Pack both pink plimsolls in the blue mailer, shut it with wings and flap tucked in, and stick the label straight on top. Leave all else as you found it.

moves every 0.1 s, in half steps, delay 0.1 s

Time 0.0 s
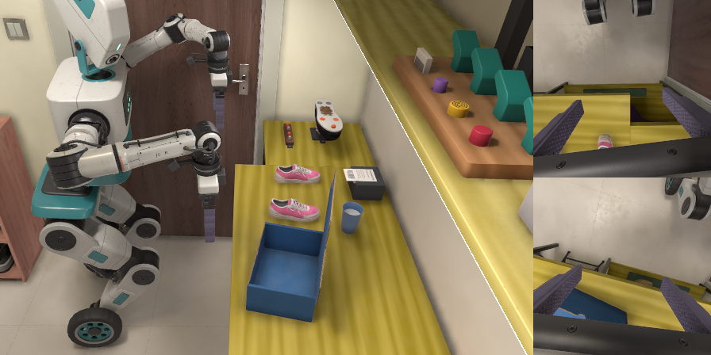C537 R473708475500600500484500599128e402648451 L470693590500600500484500599128e430638652

hold
R500496500 L500496500
R500488500e500488500 L500488500e500488500
R500476500e500476500 L500476500e500476500
R500466500e500466500 L500466500e500466500
R500458500e500460500 L500458500e500460500
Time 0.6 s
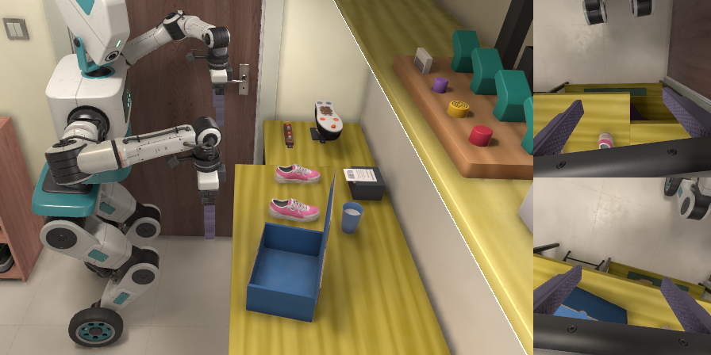C537 R473704475500600500484500599128e402646451 L470689590500600500484500599128e430636652

R500448500e499452502 L500448500e499454497
R500450500e499454502 L500450500e499454497
R500456500e500458500 L500458500e500458500
R500460500e500460500 L500460500e500460500
R500464500e500460500 L500462500e500462500
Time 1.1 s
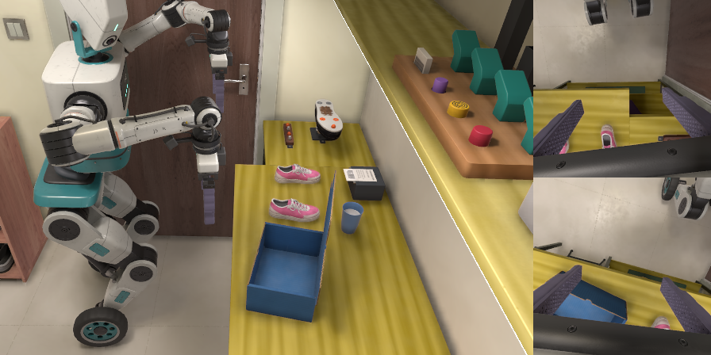C537 R473691475500600500484500599128e402634451 L470676590500600500484500599128e430624652

R500462500e500460500 L500462500e500460500
R500458500e500460500 L500460500e500458500
R500462500e500460500 L500462500e500460500
R500462500e500462500 L500462500e500462500
R500462500e500462500 L500464500e502462501
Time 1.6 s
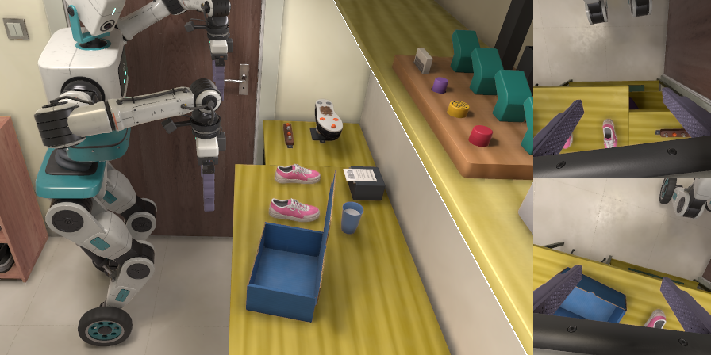C537 R473680475500600500484500599128e402623451 L470665590500600500484500599128e430613652

R500460500e500460500 L500460500e500460500
R500462500e500460500 L500460500e500460500
R500462500e500460500 L500460500e500460500
R500460500e500460500 L500460500e500460500
R500460500e500462500 L500460500e500460500
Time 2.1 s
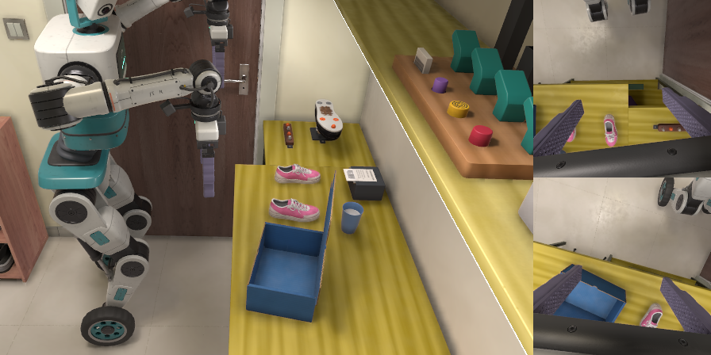C537 R473668475500600500484500599128e402610451 L470653590500600500484500599128e430600652

R500462500e500462500 L500464500e501462503
R500472500e501466498 L500470500e503464503
R500482500e501476498 L500482500e503474503
hold
hold
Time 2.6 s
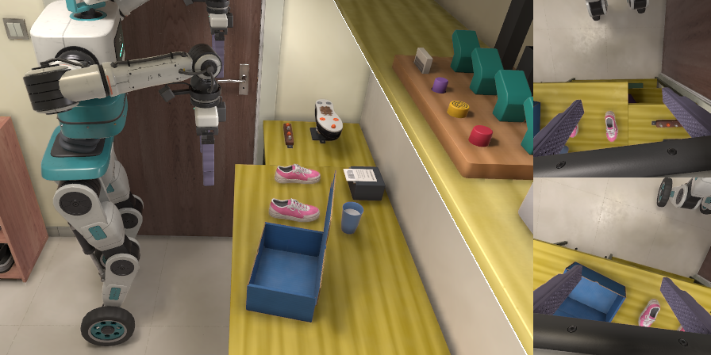C537 R473662475500600500484500599128e402602451 L470647590500600500484500599128e430592652

L502498501
hold
hold
hold
R501502498
R501506498503496499500
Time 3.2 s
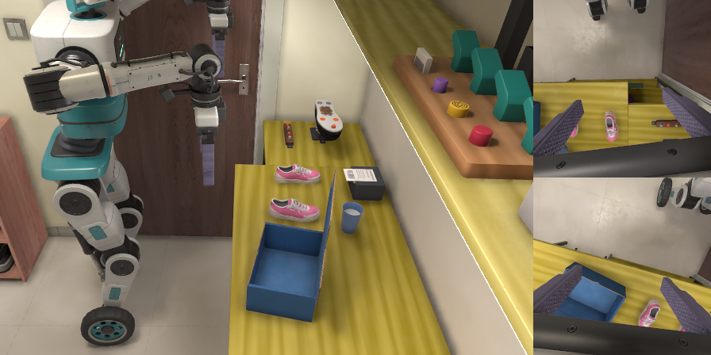C537 R473662475500600500484500599128e402602451 L470647590500600500484500599128e430592652

R503514497506492496500e491516492
R505522498509490493500e487520490
R508530501510486491500e486528487
R511538505511482489500e487538486
R515544511514478488500e489548485
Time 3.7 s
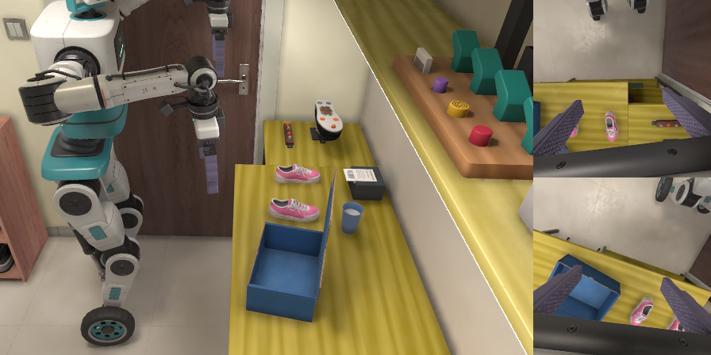C537 R475669475506599509472493596128e399609447 L470647590500600500484500599128e430593652

R518548523515472485500e491556485
R524552536517466481500e492556488
R529552554518462479500e501560492
R535552570517458477500e515564496
R539548586515454474500e523568501
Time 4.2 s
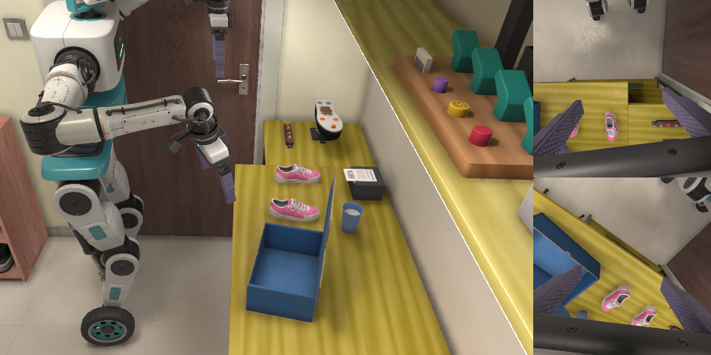C537 R482683487517594528441487579128e399626445 L470647590500600500484500599128e430593652

R542538605514450471500e532564507 Le500498500
R543530618513448469500e540556513
R541518633513444464500e549548519
R532510640511442463500e550538521
R525498639508444462500e554528525
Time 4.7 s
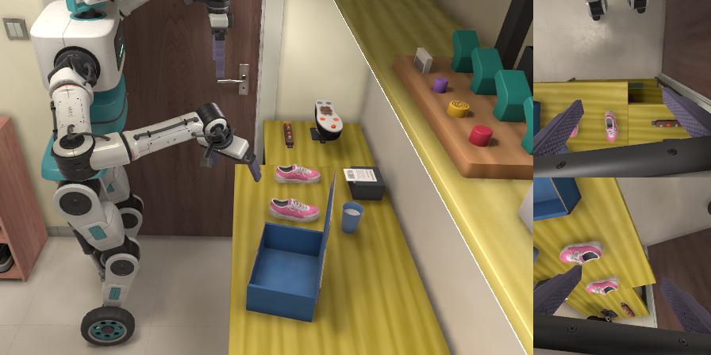C537 R492690520523583550408503538128e411641449 L470647590500600500484500599128e430593652

R518490636506446461500e555520528
R509486630503448462500e555512530
R503482619501452463500e554504532
R497480608501458468500e546500529
R493482593500462470500e544494530
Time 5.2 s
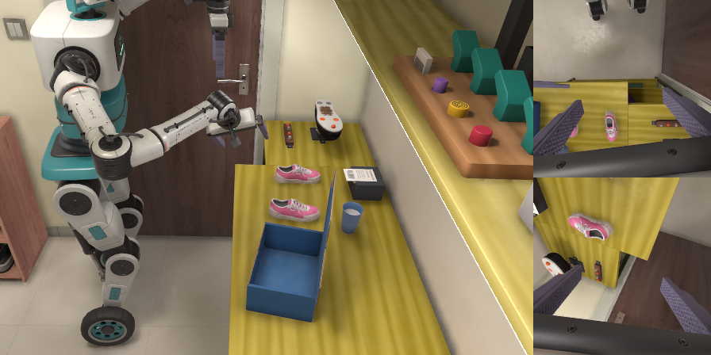C537 R494686554523574563407535493128e427644458 L470647590500600500484500599128e430592652

R491484577500468474500e534492523
R490488559501474478500e526494520
R492492544498480484500e522492516
R494494528498488490500
R497496512500494496500
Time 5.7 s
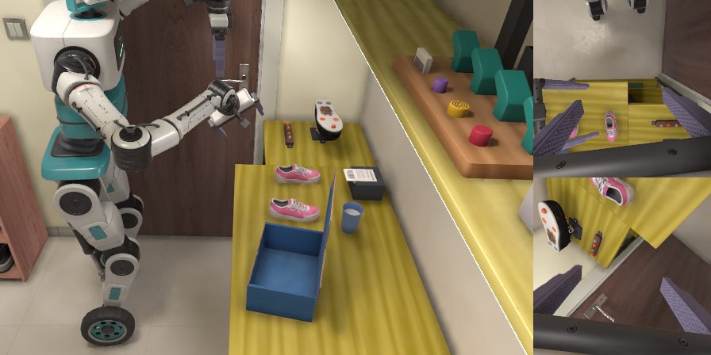C537 R492683569521571567419551472128e434642463 L470647590500600500484500599128e430592652

hold
R501500498
hold
hold
B500500498
B501500493
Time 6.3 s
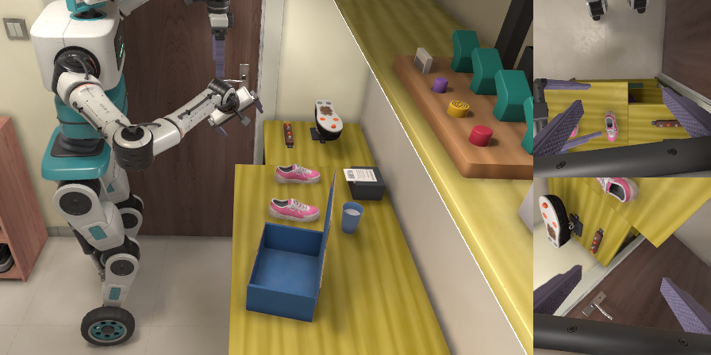C537 R492683569521571567419551471128e434642463 L470647589500600500484500599128e430592652

B501500486
B502500478
B503500471
L499500497 B504500464
R501500498 B504500457
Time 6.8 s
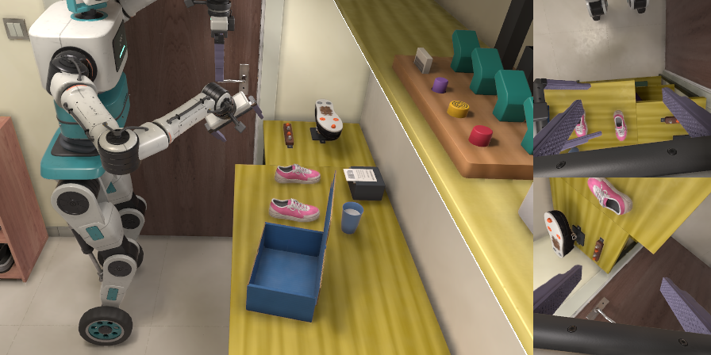C537 R492683558527571565417551479128e424642457 L472647580500600500493500600128e438592645

B505500450
B505500444
B506499439
R498500499500502500500 B506499435
B507500430
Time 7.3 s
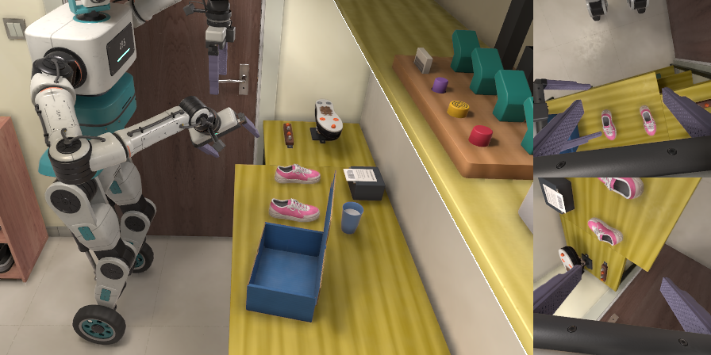C537 R487683530541571557414551498128e399642446 L473647555500600500515500599128e454592627

B507500426
R500500500 L500500500 B507499423
B508499420
L499500497 B508500418
B508500418
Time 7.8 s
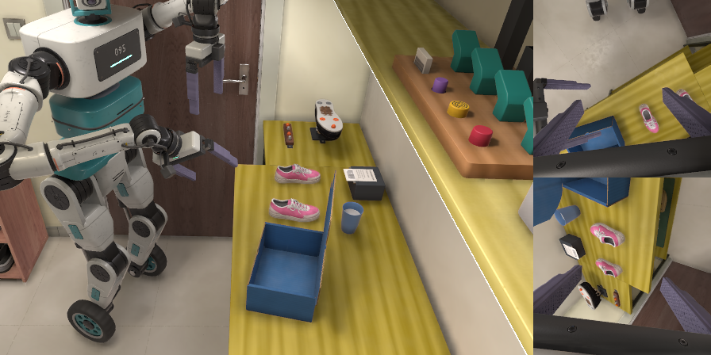C537 R471683494556571543418551524128e362642441 L465647523500600500543500590128e468592597

B508499417
B508499417
B508499418
B507499420
B507500422
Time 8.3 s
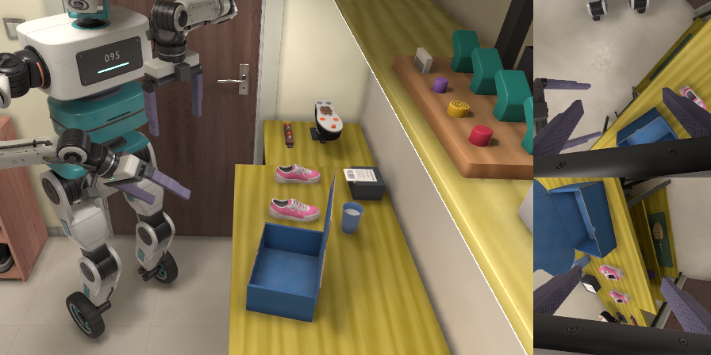C537 R444683464567571523429551548128e324642447 L447647494500600500569500572128e473592563

B507500425
B507500429
B507499433
B506499438
B505500443
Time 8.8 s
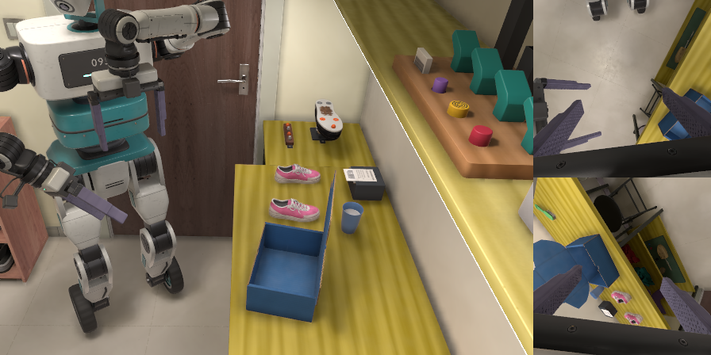C537 R415683447571571505444552565128e295642462 L426647474500600500586500551128e469592534

B505500449
R502500501 B504500455
L502500501 B504500462
R502500501 B503500469
B502500476
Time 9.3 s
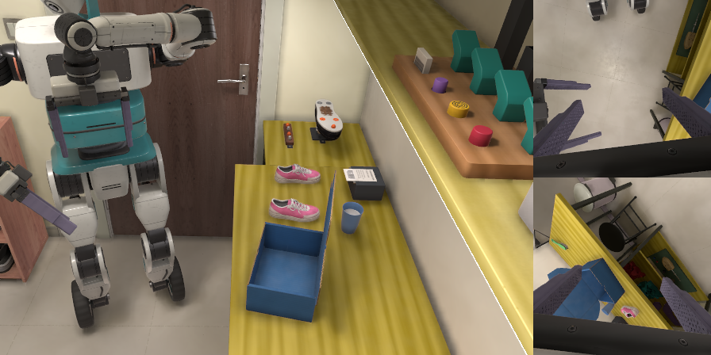C537 R396683440570571494455552573128e281642472 L411647466500600500593500538128e464592520

B501500483
R502500501500498500500 L502500501 B501500491
B503500498
B511500500
B524500500
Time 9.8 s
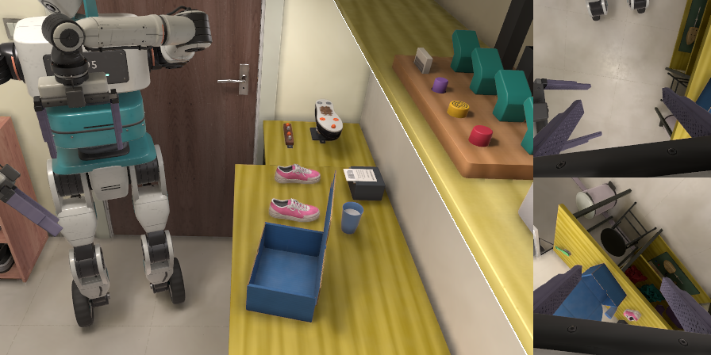C537 R392683439570571491457552574128e277642476 L408647463500600500594500534128e461592514

B538500500
B549500500
B556500500
B561500500
B562500500
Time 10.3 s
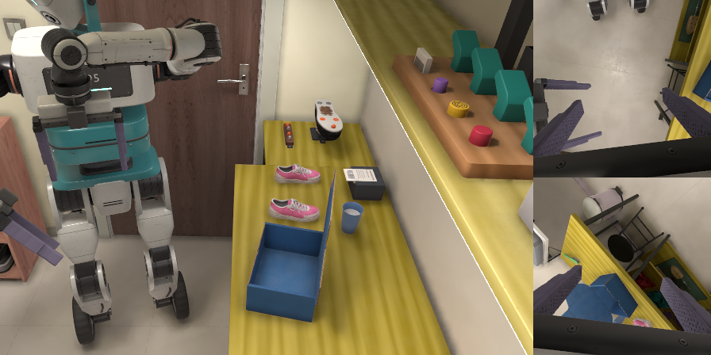C537 R401683412570571491457552574128e286642450 L417647437500600500594500534128e471592488

B560500500
B555500500
B548500500
B538500500
B525500500
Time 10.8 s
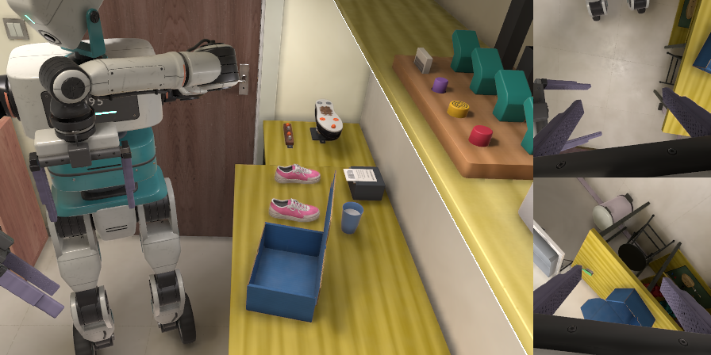C537 R411684385570571492457551574128e296642423 L427647410500600500594500534128e481592461

B512500500
B502500503
B499500512
B499500523
B500500533
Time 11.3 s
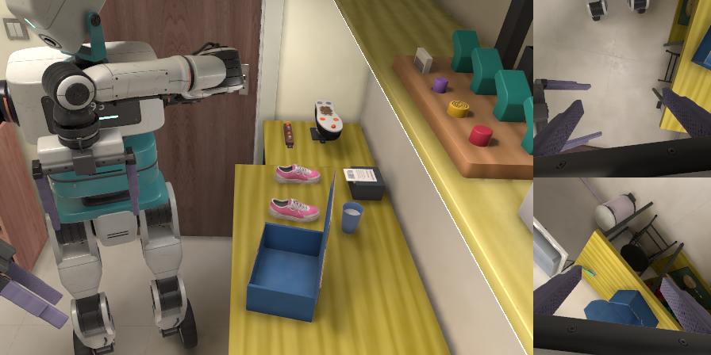C537 R416683384570571494454552573128e300642417 L431647409500600500593500537128e484592461

R503500499 B500500543
R502500501 L502500501 B501500552
B501500560
B500500566
R502500501 L502500501 B500500572
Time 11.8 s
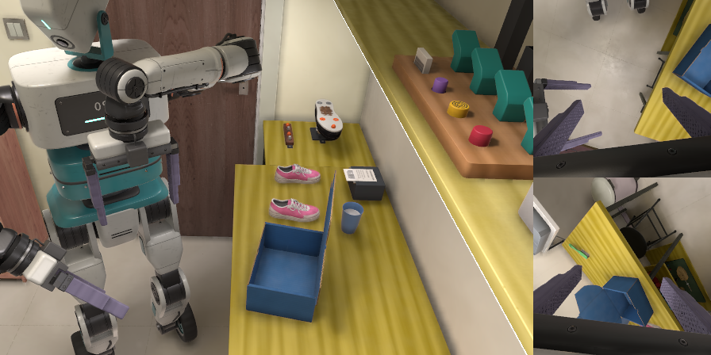C537 R439683389570571507442551563128e316643403 L450647417500600500585500553128e491592475

B500500576
B500500578
B500500578
B500500577
B500500575
